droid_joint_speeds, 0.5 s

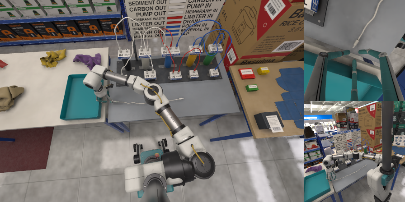R joints 97 -16 -91 45 -90 89 73, 564 267 820, -1 0 -100, -98 21 1, 32, tips 0 -23 199, 20 11 199, -19 11 199. Torso joints 243. Base. Camera 155 -10 1740, 35 -6 -93, -16 -99 0

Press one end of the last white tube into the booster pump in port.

[-0.08, 0.18, -0.06, 0.27, -0.06, -0.09, 0.13, 0.81, 0.000, 0.000, 0.000, 0.000, 0.000, 0.000, 0.000, 0.000, 0.000, 0.000, 0.000, 0.000, 0.000]
